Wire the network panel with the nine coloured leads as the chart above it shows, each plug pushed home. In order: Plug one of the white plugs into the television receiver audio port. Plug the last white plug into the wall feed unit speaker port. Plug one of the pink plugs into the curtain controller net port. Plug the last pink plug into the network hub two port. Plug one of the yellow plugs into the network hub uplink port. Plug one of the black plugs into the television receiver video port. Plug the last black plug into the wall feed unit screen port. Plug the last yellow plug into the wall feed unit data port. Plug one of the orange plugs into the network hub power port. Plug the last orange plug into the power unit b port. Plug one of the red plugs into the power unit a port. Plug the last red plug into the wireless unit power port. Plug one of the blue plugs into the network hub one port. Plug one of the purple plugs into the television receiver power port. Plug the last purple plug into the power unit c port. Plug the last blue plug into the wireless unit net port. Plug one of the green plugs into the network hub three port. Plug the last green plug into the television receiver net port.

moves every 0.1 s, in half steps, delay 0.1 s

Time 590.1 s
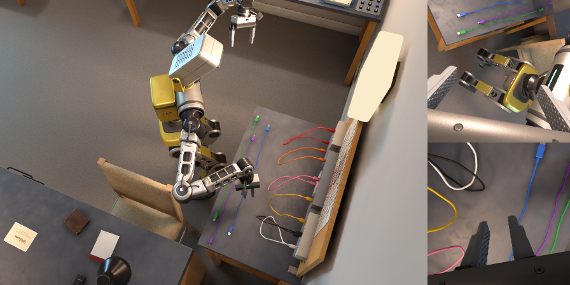C565 R507928370505594467400503495027e435871366 L507843535488582444423457453110e479849604

R435552405499536504500e451504513
R438550410499534504500e461510512
R446544418499532504500
R459532439499524502500
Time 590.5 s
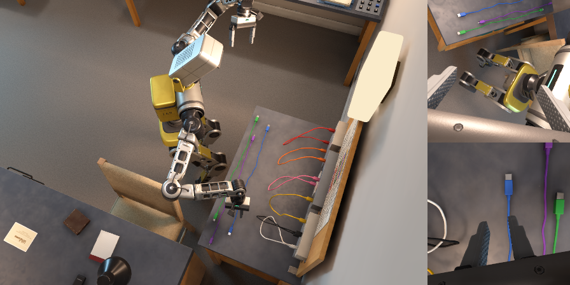C565 R495938352494594467402501519027e427872368 L507844535488582444423457453110e479849604

R474520459499516502500
R487510480
hold
hold
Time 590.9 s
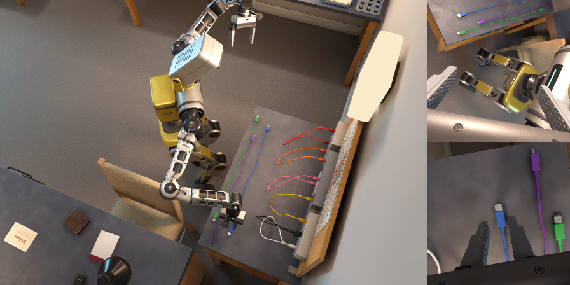C565 R488943342488594468405499532027e426872368 L508843535488582444423457453110e479849604

hold
R500516500484502504497
R500532500471506508497
R502542501464506511500
